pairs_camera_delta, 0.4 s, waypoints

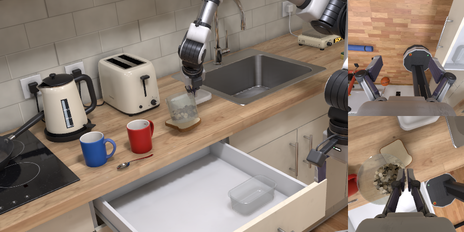R 65 -81 1586, 2 55 83, 93 -32 18, 5. L 339 151 905, 10 90 43, -58 -30 76, 96. Camera 767, -10 -90 -43

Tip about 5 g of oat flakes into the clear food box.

R: position x=+79 y=+37 z=-60 rotation rx=-10.5 ry=+4.3 rz=-11.2 grip=-5 | L: position x=+0 y=+0 z=+0 rotation rx=+0.0 ry=-0.1 rz=+0.1
